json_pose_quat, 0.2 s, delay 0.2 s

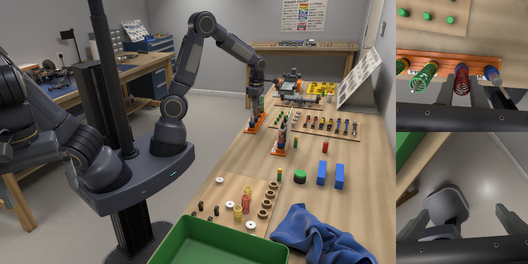R 310 -378 255, 0 1 -100, -39 -92 -1, 110. L 214 579 90, 0 0 -100, 31 -95 0, 24. Base. Camera 854 -449 589, -64 62 -45, 72 69 -7
{"right": {"position": [0.310, -0.378, 0.255], "rotation": [0.004, -0.980, 0.197, 0.000], "gripper": 0.110}, "left": {"position": [0.214, 0.579, 0.090], "rotation": [0.000, 0.988, 0.155, 0.001], "gripper": 0.024}, "base": [0.000, 0.000, 0.000]}

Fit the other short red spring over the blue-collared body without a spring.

{"left": {"position": [0.215, 0.579, 0.094], "gripper": 0.034}}
